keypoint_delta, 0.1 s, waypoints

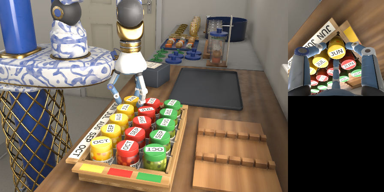R -38 343 788, 0 100 1, 99 0 13, 58, tips 0 -37 147, 32 19 147, -31 19 147. Base. Camera 427, 0 39 92, 100 0 0

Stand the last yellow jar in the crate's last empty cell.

R500484503496501495505501496t500500500i500500500m500500500 B500501500
